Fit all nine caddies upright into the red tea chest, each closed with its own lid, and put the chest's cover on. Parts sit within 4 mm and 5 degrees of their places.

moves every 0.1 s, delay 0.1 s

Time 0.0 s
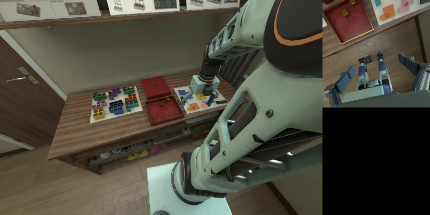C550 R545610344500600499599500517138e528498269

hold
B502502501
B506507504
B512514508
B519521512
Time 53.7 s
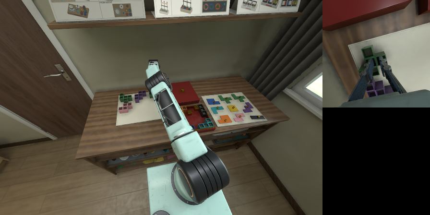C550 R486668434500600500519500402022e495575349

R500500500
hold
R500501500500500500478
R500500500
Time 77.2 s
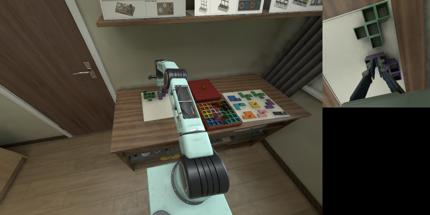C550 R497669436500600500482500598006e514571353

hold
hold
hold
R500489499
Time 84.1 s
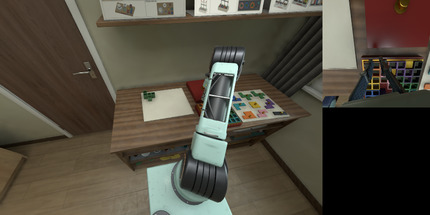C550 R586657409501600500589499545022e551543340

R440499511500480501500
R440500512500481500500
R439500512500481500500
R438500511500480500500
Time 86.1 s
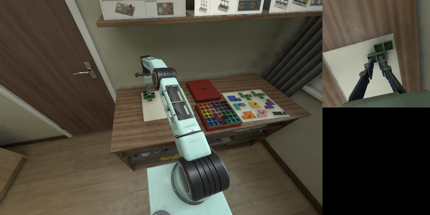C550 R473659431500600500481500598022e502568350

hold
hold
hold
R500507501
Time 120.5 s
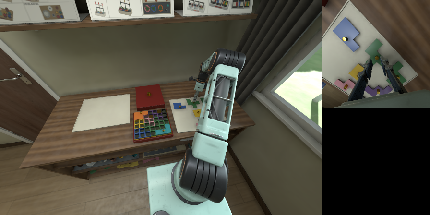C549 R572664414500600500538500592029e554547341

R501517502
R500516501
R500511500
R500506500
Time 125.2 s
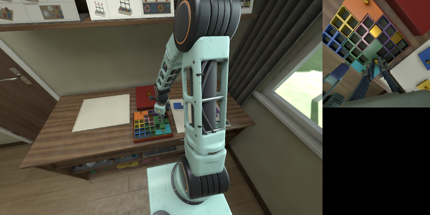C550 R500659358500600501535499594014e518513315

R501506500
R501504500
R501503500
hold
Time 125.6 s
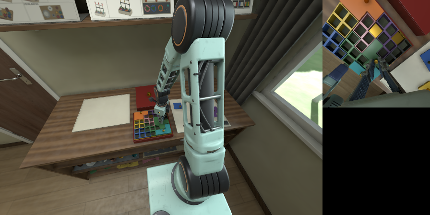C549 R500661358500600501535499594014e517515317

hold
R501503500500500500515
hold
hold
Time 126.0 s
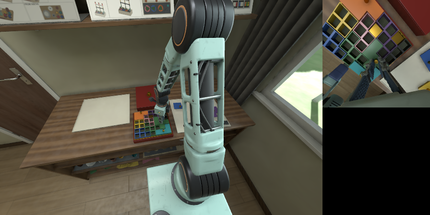C549 R500662358500600501535499594018e517515317

hold
hold
hold
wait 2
R500488500
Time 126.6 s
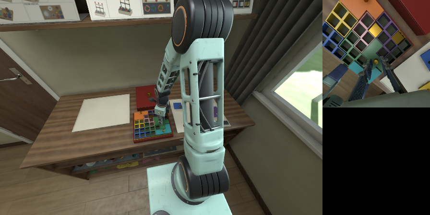C550 R500662358500600501535499594029e517515317

R504477501
R521477508
R540485515
R554496521e523501504
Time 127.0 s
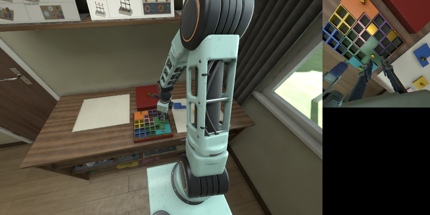C549 R507654360500600501535499594029e521511313

R559504523e524507512
R561508524500501499500e528511515
R562508524
R560507523500501499500
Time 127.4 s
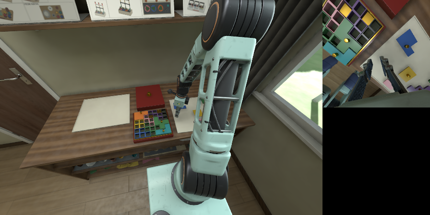C550 R532655370500600500536500593029e532514316

R560507523
R561508524
R559508523500501499500
R553509521
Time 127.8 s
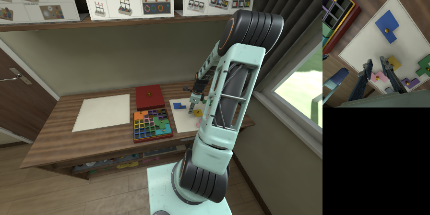C550 R559659380500600500536500593029e546521322

R545510517
R530510511
R516509507
R505506503
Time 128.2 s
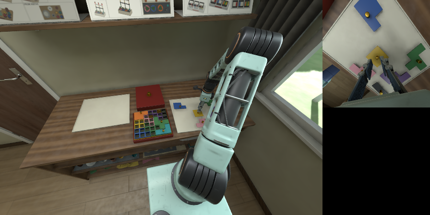C550 R576663386500600499537501593029e557530327

hold
hold
hold
hold
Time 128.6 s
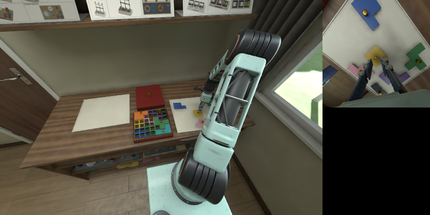C549 R576664386500600500537500593029e558531328

R499506500500501500500
R499513500
R499516500500501501500
R500515500
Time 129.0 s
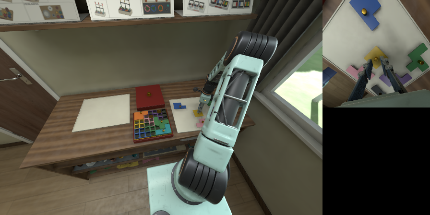C550 R576668386500600500538500593029e558532329

R500511500
R500506500
R500502500
hold
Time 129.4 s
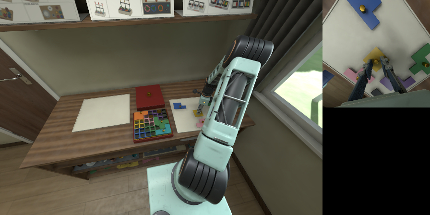C550 R576672386500600500538500592029e559535331

R500500500500500500471
hold
hold
hold
hold
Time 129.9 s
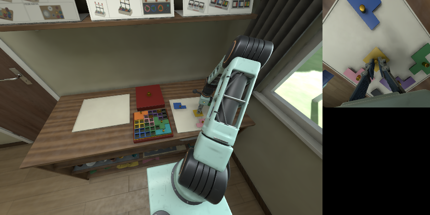C550 R576672386500600500538500592015e559535331

hold
hold
hold
R500489500
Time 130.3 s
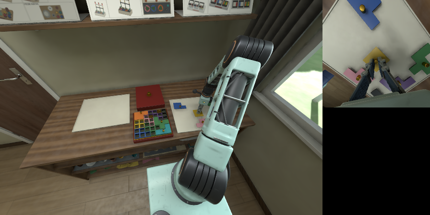C550 R576672386500600500538500592014e559535331

R500476500
R500463500
R497457499
R484462495500500500500
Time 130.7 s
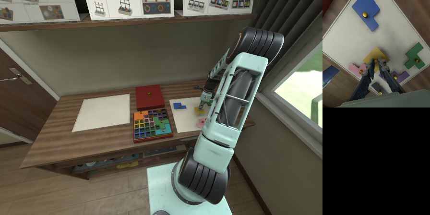C550 R576660386500600500538500592014e558530327

R468470491
R452483487
R442495484499499500500
R438501483
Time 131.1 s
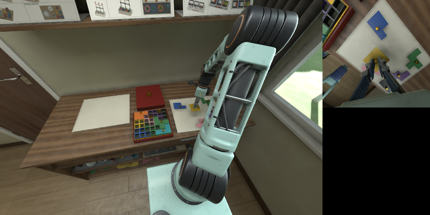C549 R560649382500600501538499592014e549519319

R437501483
R438500483500499501500
R438500483
R437500482
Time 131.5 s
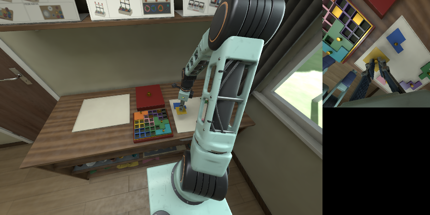C550 R532649375500600501537499593014e536514316

R437500482499499501500
R437501483
R438501483
R437500482
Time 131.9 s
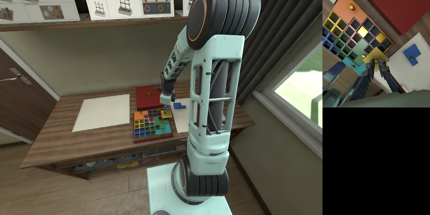C550 R505649367500600500536500593014e524512314

R437500482500499501500
R437500483
R439501483
R445502485
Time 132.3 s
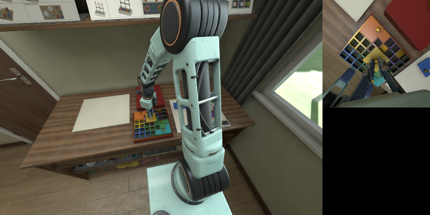C550 R478649360500600500535500594014e512512312

R455504487
R470506492499499501500
R483508495
R493505498500500501500
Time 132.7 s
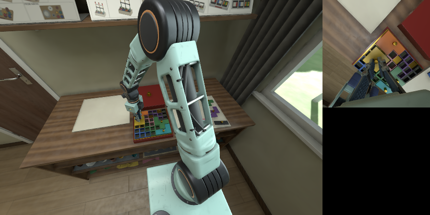C549 R461652355500600500534500594014e501516313

hold
hold
hold
hold
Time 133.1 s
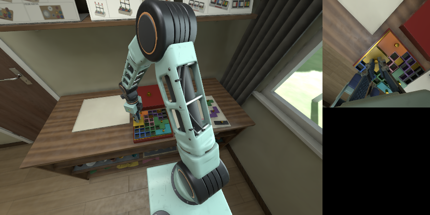C550 R459652355500600500535500594014e500516313

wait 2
R500511501
R500520502
R500519502
R500511501
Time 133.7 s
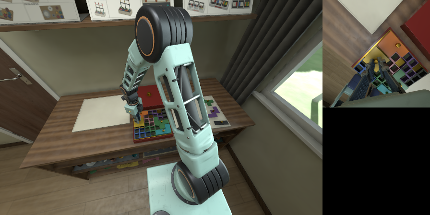C550 R460657355500600500535500594014e499519316

R500507500
R500506500
R500505500
hold
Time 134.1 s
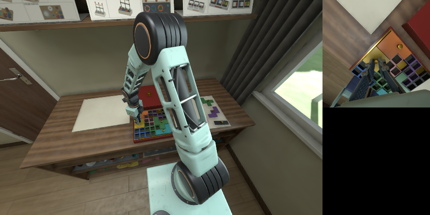C550 R460661356500600500535500594014e497521318

R500502500
hold
hold
R500502500500500500515
hold
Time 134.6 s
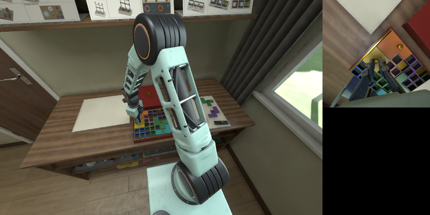C549 R460661356500600500535500594014e497521318

hold
hold
hold
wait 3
R500488500
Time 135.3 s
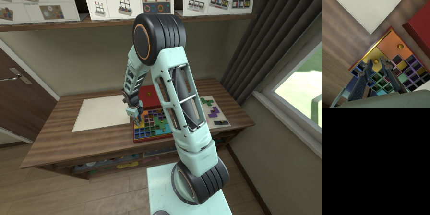C550 R460662356500600500535500594029e497521318

R503478502
R519477511500501500500
R537484522500502500500
R549494529500502500500
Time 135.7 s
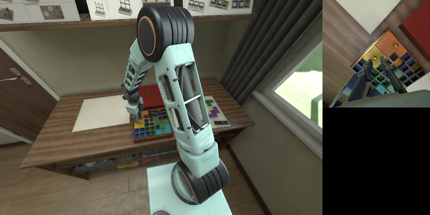C549 R463655358500600500535500594029e501517316

R553502531500502500500
R554506532500502499500
R555506533500502499500
R556506534500502500500e523509515
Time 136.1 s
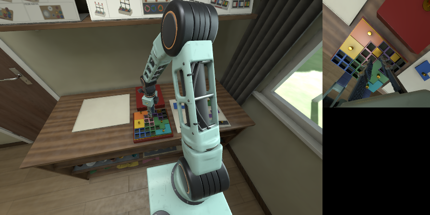C550 R485654370500600500538500592029e513517320

R555506533500502500500e523510515
R555506532501503499500
R556506533501503499500
R555506532
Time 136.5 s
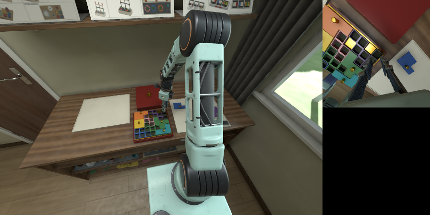C550 R510657385500600500541500591029e524522327

R553506531500502499500
R547508528
R539511524501502500500
R525512515
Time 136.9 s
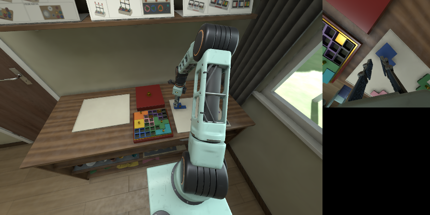C550 R533660398500600499544501590029e536530334

R512511507
R503506503
hold
hold
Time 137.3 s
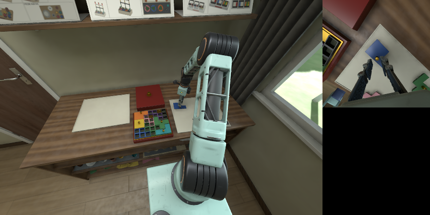C550 R540664402499600500545501589029e540535337

hold
R500500500
hold
hold
R501507500
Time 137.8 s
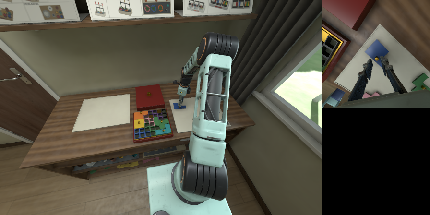C550 R540664402500600500545500589029e539535337

R503514501
R503517501
R501515500500500499500
R500511500
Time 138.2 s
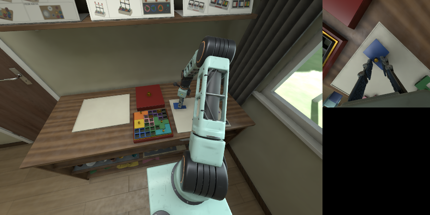C550 R541670402500600500545500589029e540538339

R499506501
R500502500
hold
R500500500500500500471
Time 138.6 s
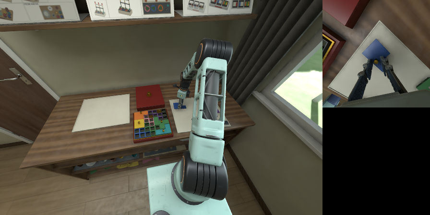C550 R541672402501600500545500589029e539540340

R500500500
hold
hold
hold
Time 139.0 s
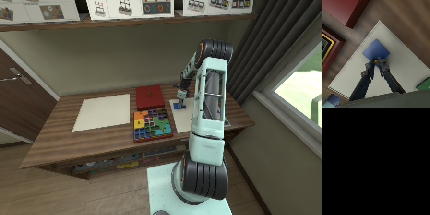C550 R541672402501600500545500589014e539539340

hold
hold
hold
R500489500
R500477500
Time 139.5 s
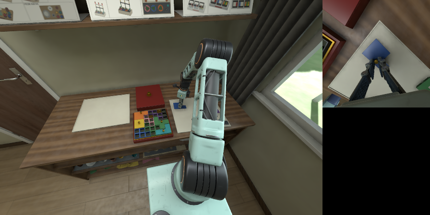C550 R541672402501600500545500589014e539539340

R500466500
R499460498
R491460491
R481467482500499500500
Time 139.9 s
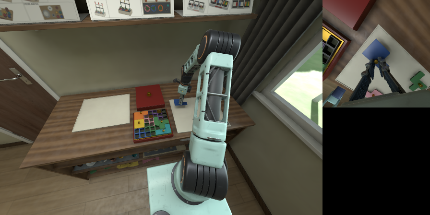C550 R541658402501600500545499589014e539531334

R468481471499498500500
R459494461499498500500
R455500458499498500500
R455500457499498500500
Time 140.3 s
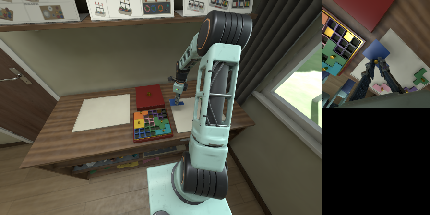C550 R528649390501600501543499590014e533520325

R456501457499498501500
R455501457499498501500
R455500458499498500500
R455500457499498500500
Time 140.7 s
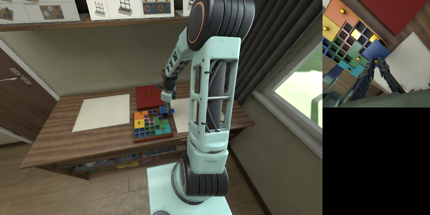C549 R508649372501600500540499592014e524513316

R455500457500498500500
R456501457500498501500
R455501457499498501500
R457501459499498500500
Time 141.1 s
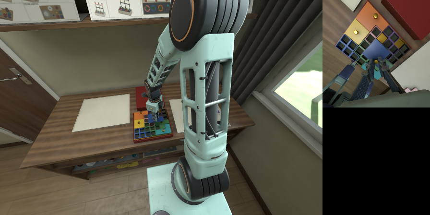C549 R488650353501600501537499593014e514509307

R462502463499498500500
R468504469499498501500
R479506481
R489508490
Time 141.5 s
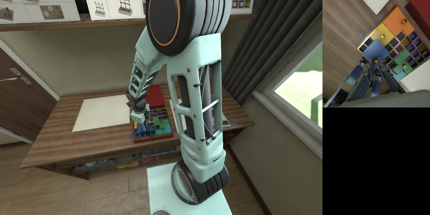C549 R471650337501600500535499594014e506508302

R495506496
R499502499
hold
hold
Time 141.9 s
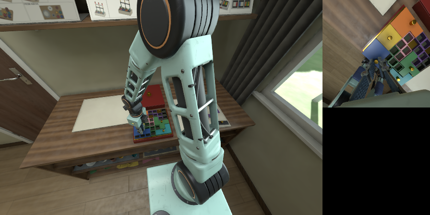C550 R468653334501600500535500594014e504509302

hold
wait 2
R499510499
R498520499
R498519499
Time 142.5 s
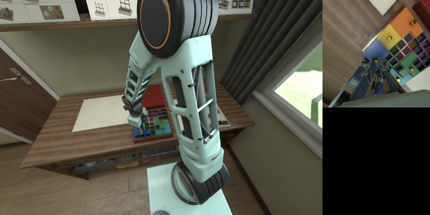C549 R468654334501600500535500594014e503510304

R499512499
R500507500
R500506500
R500504500
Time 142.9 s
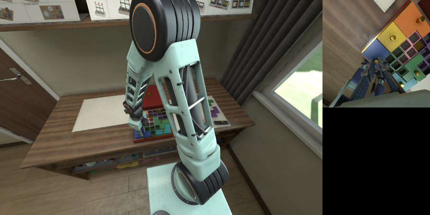C549 R468661334501600500534500594014e499513307

R500502500
R500502500
hold
hold
R500502500500500500515
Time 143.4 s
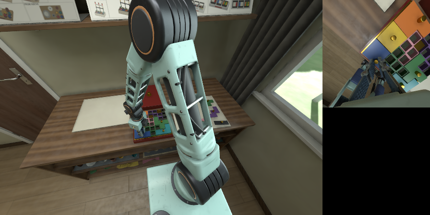C549 R468661334501600500534500594014e499514308

hold
hold
hold
hold
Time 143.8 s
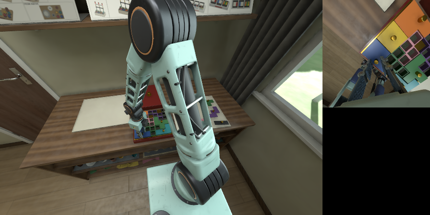C550 R468662334501600500534500594029e499514308

hold
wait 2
R500489500
R503479501
R519476504
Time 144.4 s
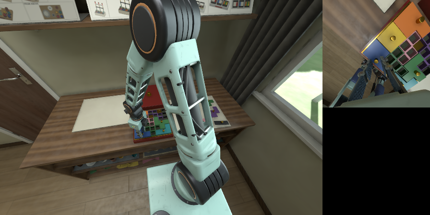C550 R468659334501600500534500594029e500513307

R536481510
R549491514500501500500
R558501516
R560505516
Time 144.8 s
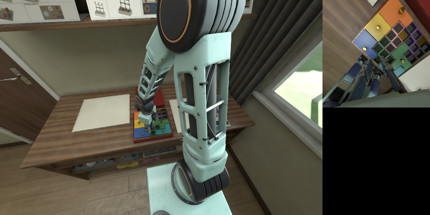C549 R484653338500600500535500594029e511507302

R561505516
R559505516
R560506517500501499500
R560506517
